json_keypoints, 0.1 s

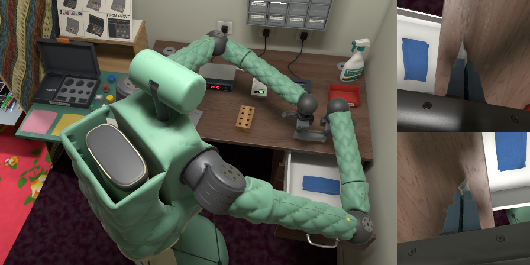R 784 -180 266, 7 6 -100, -76 -65 -10, 2. L 704 -86 265, 7 6 -100, 76 65 9, 3. Base. Camera -247 -638 1673, 33 49 -81, 79 -62 -5
{"right": {"points": [775.5, -187.3, 385.1, 792.5, -172.6, 266.7, 775.7, -187.1, 264.5]}, "left": {"points": [695.2, -93.0, 384.5, 712.1, -78.3, 266.1, 695.0, -92.9, 264.0]}, "base": [0.0, 0.0, 0.000]}

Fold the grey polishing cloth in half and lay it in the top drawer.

{"right": {"points": [766.6, -220.0, 384.8, 785.7, -202.7, 267.2, 770.8, -215.7, 264.5]}, "left": {"points": [685.4, -125.5, 384.6, 706.0, -107.7, 267.1, 687.5, -123.9, 264.0]}}
